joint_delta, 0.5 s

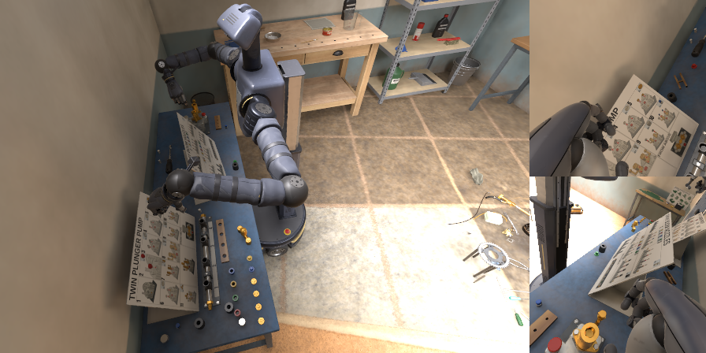R joints 55 71 -59 91 118 -96 -75, 397 -365 1014, -27 -4 -96, -16 99 0, 31, tips 16 14 110, 16 78 109, 6 44 75, -10 40 66, -21 39 60. L joints 111 100 -94 109 104 -71 -19, 418 460 1153, 0 0 -100, -88 48 0, 23, tips 17 -21 106, 16 -73 108, 6 -44 74, -10 -40 66, -21 -39 60. Torso joints 773. Base. Camera 184 968 1860, -10 -63 -77, -98 21 -4

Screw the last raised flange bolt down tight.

R416449475386507558499477t502516496i502486498m500500500r500500500l500500500 L500501500500500500499501t500500500i500500500m500500500r500500500l500500500 B500500500
